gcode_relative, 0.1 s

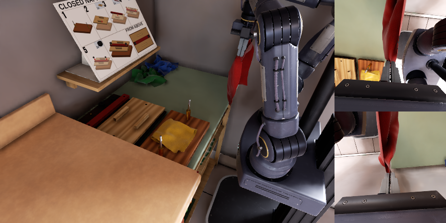R 273 -353 317, 5 -8 -100, 100 0 5, 2. L 277 -118 317, 4 0 -100, -100 0 -4, 2. Base. Camera 161 797 680, 35 -71 -61, -89 -45 1

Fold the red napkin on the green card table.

T1 G91 G1 X-7.9 Y-0.3 Z-7.6 A-0.2 B0.4 C0.0 S0.0
T2 G91 G1 X-8.3 Y-0.1 Z-7.4 A-0.1 B0.9 C0.1 S0.0
